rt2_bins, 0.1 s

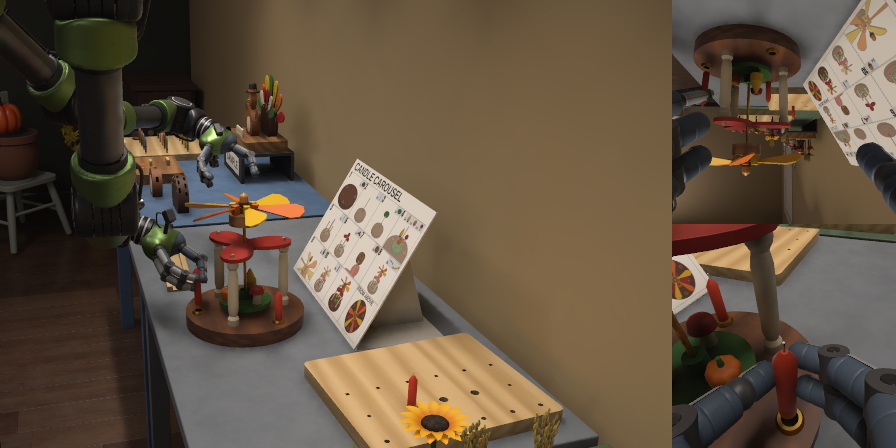R 388 -32 101, -1 -91 -40, -100 0 3, 7, tips 0 -12 145, 12 11 146, -12 13 146. L 661 167 221, -33 -79 -51, 90 -43 9, 90, tips 0 54 145, 12 -53 146, -12 -53 146. Base. Camera -493 -1123 685, 73 61 -32, 65 -76 3

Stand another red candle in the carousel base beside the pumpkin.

0 128 128 128 128 129 128 255 128 128 128 128 128 128 128 128 128 128 128 128 128 128 128 72 128 128 128 128 128 128 128 128 128 128 128 128
